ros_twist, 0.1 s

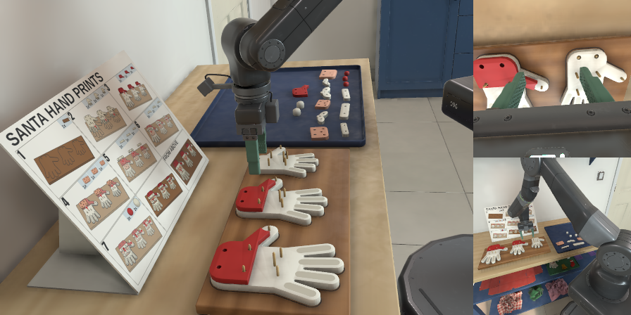R 667 41 72, 0 0 -100, -39 -92 -1, 76. Base. Camera 837 841 497, -14 -88 -46, -97 21 -10

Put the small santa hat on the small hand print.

twist: {linear: {x: -0.106, y: -0.214, z: 0.001}, angular: {x: 0.01, y: 0.00, z: 0.12}}
gripper: {position: 0.072}
cmd_vel: {linear: {x: 0.000, y: 0.000}, angular: {z: 0.00}}
